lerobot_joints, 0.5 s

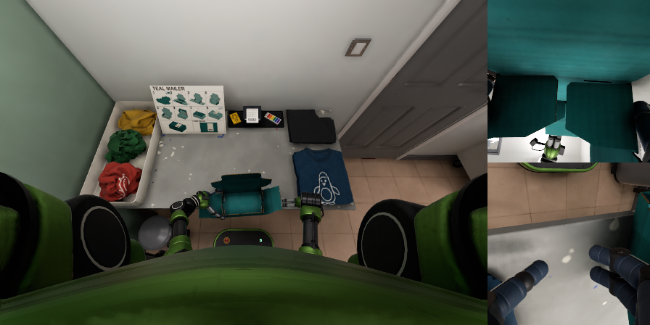R joints 15 -25 97 -15 -57 -98, 311 -243 56, 18 41 -90, -11 91 40, 40, tips 0 -29 146, 12 28 147, -12 28 147. L joints 25 -14 65 81 -58 123, 318 114 32, 1 -82 -57, 100 1 0, 126, tips 0 72 147, 12 -80 144, -12 -81 143. Torso joints 838. Base. Head 0 65. Camera 92 0 1022, 43 0 -90, 0 -100 0
{"right_j1.pos": 14.8, "right_j2.pos": -25.0, "right_j3.pos": 97.2, "right_j4.pos": -14.6, "right_j5.pos": -57.2, "right_j6.pos": -98.3, "right_grip.pos": 32, "right_thumb_x.pos": 0.0, "right_thumb_y.pos": -29.1, "right_thumb_z.pos": 145.7, "right_index_x.pos": 11.5, "right_index_y.pos": 28.1, "right_index_z.pos": 147.1, "right_middle_x.pos": -11.5, "right_middle_y.pos": 28.0, "right_middle_z.pos": 146.7, "left_j1.pos": 24.6, "left_j2.pos": -14.4, "left_j3.pos": 64.6, "left_j4.pos": 81.5, "left_j5.pos": -57.8, "left_j6.pos": 123.5, "left_grip.pos": 100, "left_thumb_x.pos": 0.0, "left_thumb_y.pos": 72.0, "left_thumb_z.pos": 146.5, "left_index_x.pos": 11.5, "left_index_y.pos": -79.8, "left_index_z.pos": 144.4, "left_middle_x.pos": -11.5, "left_middle_y.pos": -81.2, "left_middle_z.pos": 142.9, "t1.pos": 837.9, "forward.pos": 0.0, "left.pos": 0.0, "turn_left.pos": 0.0, "pan.pos": 0.1, "tilt.pos": 64.8}

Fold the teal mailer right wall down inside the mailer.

{"right_j1.pos": 4.1, "right_j2.pos": -26.6, "right_j3.pos": 102.9, "right_j4.pos": -17.1, "right_j5.pos": -63.2, "right_j6.pos": -90.1, "right_grip.pos": 32, "right_thumb_x.pos": 0.0, "right_thumb_y.pos": -29.9, "right_thumb_z.pos": 145.8, "right_index_x.pos": 11.5, "right_index_y.pos": 28.8, "right_index_z.pos": 147.1, "right_middle_x.pos": -11.5, "right_middle_y.pos": 27.7, "right_middle_z.pos": 146.7, "left_j1.pos": 24.6, "left_j2.pos": -14.4, "left_j3.pos": 64.6, "left_j4.pos": 81.4, "left_j5.pos": -57.8, "left_j6.pos": 123.6, "left_grip.pos": 96, "left_thumb_x.pos": 0.0, "left_thumb_y.pos": 69.2, "left_thumb_z.pos": 147.9, "left_index_x.pos": 11.5, "left_index_y.pos": -80.2, "left_index_z.pos": 144.2, "left_middle_x.pos": -11.5, "left_middle_y.pos": -77.1, "left_middle_z.pos": 145.1, "t1.pos": 837.9, "forward.pos": -0.1, "left.pos": 0.0, "turn_left.pos": 0.0, "pan.pos": 0.1, "tilt.pos": 64.6}
